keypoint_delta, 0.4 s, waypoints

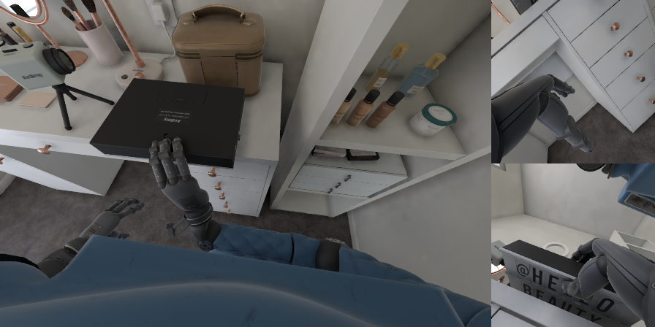R -169 313 196, -31 -18 93, -2 -98 -19, 40, tips 18 22 123, 27 80 125, 6 79 125, -15 78 121. L -404 618 106, 13 93 35, -31 38 -87, 96, tips 17 13 122, 29 -102 125, 6 -107 125, -18 -107 121. Camera 1120, 0 88 48, 100 0 0

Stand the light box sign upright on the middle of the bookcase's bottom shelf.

R500399499499480498499510501t501536486i499477495m500488496r500498500 L500399499500500505500496504t500500501i500497499
